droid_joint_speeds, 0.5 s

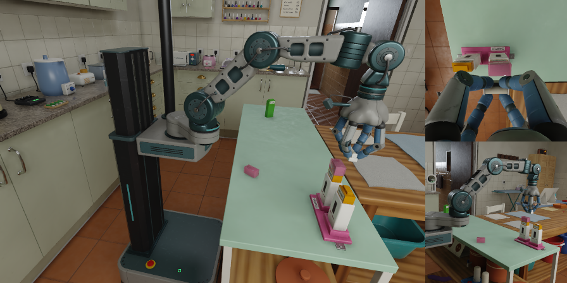R joints 43 -31 36 61 -3 83 -56, 643 -209 223, 0 1 -100, 69 72 1, 22, tips 0 -20 155, 20 0 156, 0 21 155, -22 0 155. Torso joints 580. Base. Camera 363 -879 534, -17 88 -44, 98 21 3

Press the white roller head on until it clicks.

[0.20, 0.07, 0.17, -0.07, 0.08, -0.11, -0.36, 0.95, 0.000, 0.000, 0.000, 0.000, 0.000, 0.000, 0.000, 0.000, 0.000, 0.000, 0.000, 0.000, 0.001, 0.000, 0.000, 0.000]
